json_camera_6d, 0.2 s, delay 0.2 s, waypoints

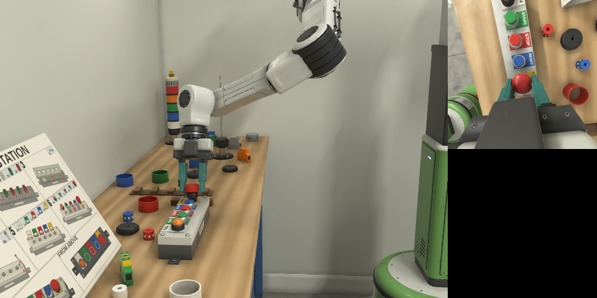R -79 98 1195, -2 99 -11, -99 -1 12, 38. Base. Camera 459, -3 -97 -23
{"arm": {"position": [-0.079, 0.098, 1.195], "rotation": [-0.121, -0.115, -0.986, -0.992, -0.008, 0.123], "gripper": 0.038}, "base": [0.000, 0.000, 0.000]}

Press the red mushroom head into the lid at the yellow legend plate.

{"arm": {"position": [-0.078, 0.117, 1.199], "rotation": [-0.122, -0.112, -0.986, -0.992, -0.006, 0.123], "gripper": 0.029}, "base": [0.000, 0.001, 0.000]}
